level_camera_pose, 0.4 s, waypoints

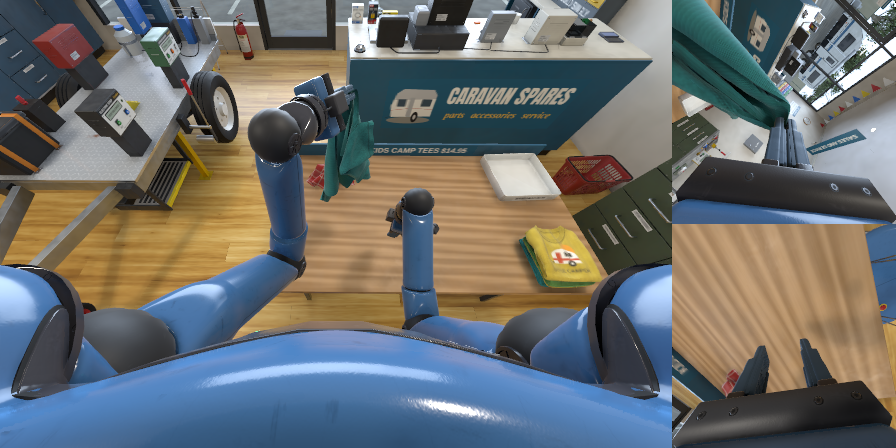R 201 680 378, -2 97 22, -31 21 -93, 45. L 20 268 464, 49 21 85, -34 -85 41, 4. Base. Head 0 60. Camera 870, 0 87 50, 100 0 0
R550670345498597522469521407045 L505567366549521585466415541004 B500500500 E500500

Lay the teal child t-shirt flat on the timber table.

R555654343486580558480555419045 L505567366549521585466415541003 E501500
